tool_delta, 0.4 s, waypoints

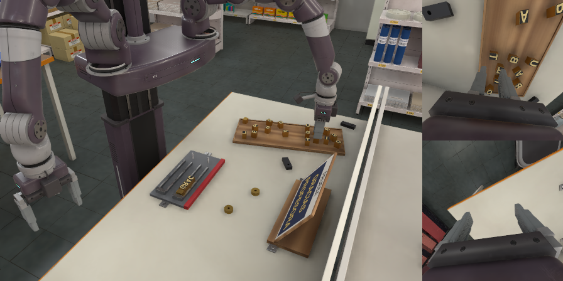R -361 578 567, 0 100 1, 69 -1 73, 94. L 366 688 1043, -1 100 0, 24 0 97, 29. Base. Camera 751, -1 57 82, 100 2 0

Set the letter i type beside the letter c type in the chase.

R500500500 L470524509500499511500 B500500500
